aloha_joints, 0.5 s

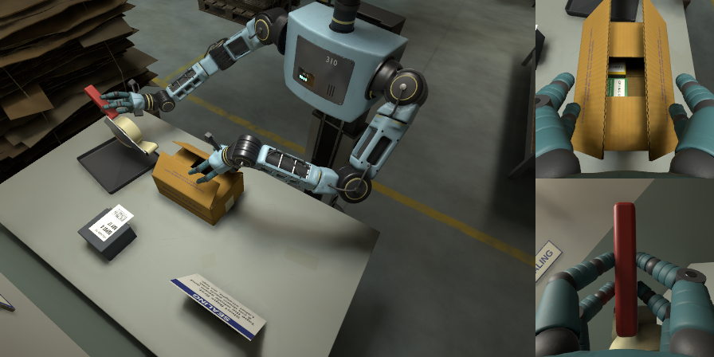R joints 4 53 -17 60 54 46 148, 566 -589 238, 93 -18 32, 13 -65 -75, 15, tips 19 -15 130, 19 16 130, -19 16 131, -19 -15 130. L joints 37 8 -51 94 52 -68 68, 462 -135 203, 15 -69 -71, -98 -21 0, 103, tips 19 60 131, 19 -59 131, -19 -60 131, -19 60 131. Torso joints 757. Base. Camera 779 401 914, -46 -40 -79, -70 72 4
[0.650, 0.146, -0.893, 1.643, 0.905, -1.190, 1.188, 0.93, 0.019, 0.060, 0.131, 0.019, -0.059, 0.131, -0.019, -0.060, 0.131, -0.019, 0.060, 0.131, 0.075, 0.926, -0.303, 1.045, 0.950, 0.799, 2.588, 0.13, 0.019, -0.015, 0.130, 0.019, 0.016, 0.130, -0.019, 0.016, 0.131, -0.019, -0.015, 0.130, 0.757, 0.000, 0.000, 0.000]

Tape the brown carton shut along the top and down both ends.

[0.650, 0.146, -0.893, 1.643, 0.904, -1.189, 1.188, 0.93, 0.019, 0.060, 0.132, 0.019, -0.060, 0.131, -0.019, -0.060, 0.131, -0.019, 0.060, 0.132, 0.042, 0.779, -0.339, 1.007, 0.917, 0.898, 2.506, 0.01, 0.019, 0.012, 0.117, 0.019, -0.024, 0.101, -0.019, -0.026, 0.100, -0.019, 0.023, 0.104, 0.757, 0.000, 0.000, 0.000]
